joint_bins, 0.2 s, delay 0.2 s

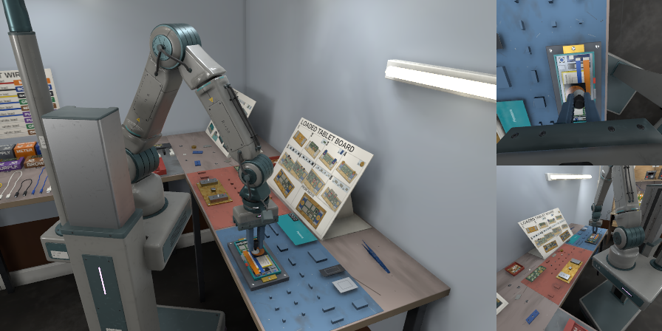R joints 109 24 0 125 1 31 -139, -76 -380 64, 0 0 -100, -48 88 0, 17. Torso joints 490. Base. Camera -816 -456 636, 90 12 -41, 12 -99 0

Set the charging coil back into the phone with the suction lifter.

128 129 128 128 128 127 128 0 128 128 128 128
